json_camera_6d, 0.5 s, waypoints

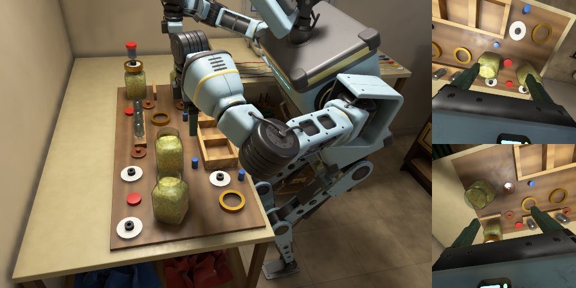R -154 -344 1170, -5 77 64, 21 63 -75, 110. L -72 -67 860, -5 77 64, 22 63 -75, 99. Base. Camera 735, 5 -77 -64
{"right": {"position": [-0.154, -0.344, 1.170], "rotation": [0.977, -0.091, 0.193, 0.206, 0.633, -0.746], "gripper": 0.110}, "left": {"position": [-0.072, -0.067, 0.860], "rotation": [0.975, -0.103, 0.199, 0.219, 0.629, -0.746], "gripper": 0.099}, "base": [0.000, 0.000, 0.000]}

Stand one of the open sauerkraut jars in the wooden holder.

{"right": {"position": [-0.154, -0.345, 1.170], "rotation": [0.977, -0.091, 0.193, 0.206, 0.633, -0.746], "gripper": 0.110}, "left": {"position": [-0.117, 0.064, 0.780], "rotation": [0.977, -0.097, 0.191, 0.209, 0.632, -0.746], "gripper": 0.085}, "base": [0.000, 0.000, 0.000]}
